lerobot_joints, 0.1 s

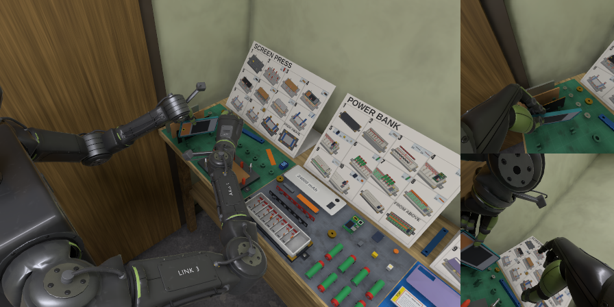R joints 62 18 -79 81 -22 -22 82, 635 94 186, 62 43 -65, 47 46 75, 58, tips 15 -3 124, 15 97 125, 6 44 74, -9 40 66, -21 39 60. L joints 40 16 -29 90 -12 -106 109, 602 263 126, 46 -5 -89, -7 -100 2, 0, tips 13 -37 125, 25 -50 126, 6 -54 125, -10 -40 60, -21 -40 54. Torso joints 459. Base. Camera 116 -487 862, 47 52 -72, 75 -66 1
{"right_j1.pos": 62.2, "right_j2.pos": 17.9, "right_j3.pos": -78.8, "right_j4.pos": 81.1, "right_j5.pos": -22.1, "right_j6.pos": -22.2, "right_j7.pos": 81.8, "right_grip.pos": 61, "right_thumb_x.pos": 15.1, "right_thumb_y.pos": -3.4, "right_thumb_z.pos": 124.5, "right_index_x.pos": 14.7, "right_index_y.pos": 96.6, "right_index_z.pos": 125.4, "right_middle_x.pos": 6.3, "right_middle_y.pos": 43.6, "right_middle_z.pos": 74.0, "right_ring_x.pos": -9.5, "right_ring_y.pos": 40.2, "right_ring_z.pos": 65.9, "right_little_x.pos": -21.0, "right_little_y.pos": 39.4, "right_little_z.pos": 59.6, "left_j1.pos": 40.5, "left_j2.pos": 16.0, "left_j3.pos": -28.7, "left_j4.pos": 89.5, "left_j5.pos": -12.3, "left_j6.pos": -105.9, "left_j7.pos": 108.6, "left_grip.pos": 0, "left_thumb_x.pos": 12.8, "left_thumb_y.pos": -36.5, "left_thumb_z.pos": 125.1, "left_index_x.pos": 25.2, "left_index_y.pos": -50.0, "left_index_z.pos": 125.6, "left_middle_x.pos": 5.6, "left_middle_y.pos": -53.7, "left_middle_z.pos": 124.7, "left_ring_x.pos": -9.7, "left_ring_y.pos": -39.8, "left_ring_z.pos": 59.9, "left_little_x.pos": -21.3, "left_little_y.pos": -39.6, "left_little_z.pos": 54.5, "t1.pos": 459.3, "forward.pos": 0.0, "left.pos": 0.0, "turn_left.pos": 0.0}

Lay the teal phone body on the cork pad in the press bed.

{"right_j1.pos": 62.2, "right_j2.pos": 17.9, "right_j3.pos": -78.8, "right_j4.pos": 81.0, "right_j5.pos": -22.1, "right_j6.pos": -22.2, "right_j7.pos": 81.8, "right_grip.pos": 61, "right_thumb_x.pos": 15.2, "right_thumb_y.pos": -3.4, "right_thumb_z.pos": 124.4, "right_index_x.pos": 15.0, "right_index_y.pos": 97.0, "right_index_z.pos": 125.4, "right_middle_x.pos": 6.3, "right_middle_y.pos": 43.6, "right_middle_z.pos": 73.6, "right_ring_x.pos": -9.5, "right_ring_y.pos": 40.2, "right_ring_z.pos": 66.0, "right_little_x.pos": -20.8, "right_little_y.pos": 39.4, "right_little_z.pos": 59.6, "left_j1.pos": 43.6, "left_j2.pos": 15.6, "left_j3.pos": -24.4, "left_j4.pos": 89.1, "left_j5.pos": -3.4, "left_j6.pos": -105.0, "left_j7.pos": 101.3, "left_grip.pos": 0, "left_thumb_x.pos": 17.8, "left_thumb_y.pos": -60.9, "left_thumb_z.pos": 115.4, "left_index_x.pos": 21.6, "left_index_y.pos": -40.5, "left_index_z.pos": 122.0, "left_middle_x.pos": 5.3, "left_middle_y.pos": -47.0, "left_middle_z.pos": 121.4, "left_ring_x.pos": -9.7, "left_ring_y.pos": -40.8, "left_ring_z.pos": 57.3, "left_little_x.pos": -21.1, "left_little_y.pos": -40.1, "left_little_z.pos": 53.4, "t1.pos": 459.3, "forward.pos": -0.1, "left.pos": 0.0, "turn_left.pos": 0.0}
